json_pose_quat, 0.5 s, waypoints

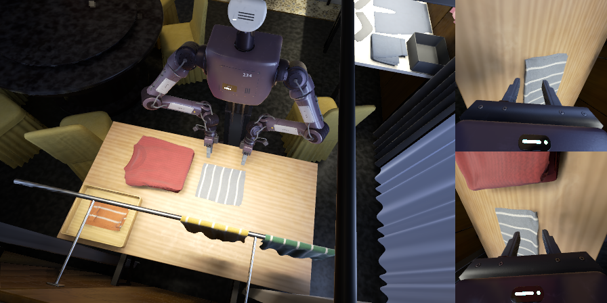R 238 -109 889, 55 7 -83, -84 0 -55, 46. L 240 92 890, 54 -9 -84, 84 0 54, 46. Base. Camera 895 75 2265, -45 -5 -89, -20 98 4
{"right": {"position": [0.238, -0.109, 0.889], "rotation": [0.226, -0.684, 0.670, -0.179], "gripper": 0.046}, "left": {"position": [0.240, 0.092, 0.890], "rotation": [0.230, 0.687, 0.667, 0.171], "gripper": 0.046}, "base": [0.000, 0.000, 0.000]}

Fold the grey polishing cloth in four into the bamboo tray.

{"right": {"position": [0.272, -0.099, 0.885], "rotation": [0.177, -0.761, 0.599, -0.175], "gripper": 0.051}, "left": {"position": [0.243, 0.083, 0.886], "rotation": [0.241, 0.606, 0.750, 0.111], "gripper": 0.052}}
